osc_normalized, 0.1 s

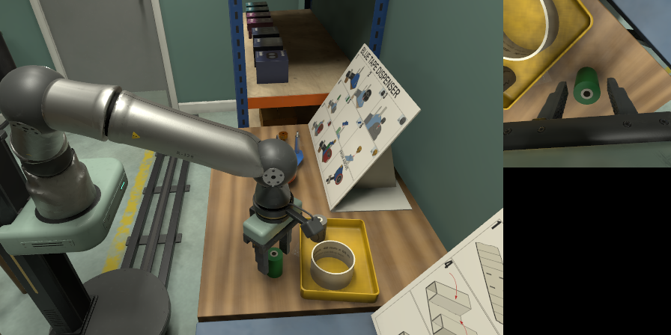R 570 -275 44, 0 0 -100, -70 -71 0, 54. Base. Camera 539 -724 589, 0 81 -59, 100 -3 -5

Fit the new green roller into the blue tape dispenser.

[0.000, -0.001, -0.002, 0.000, 0.000, 0.000, 0.75, 0.000, 0.000, 0.000]
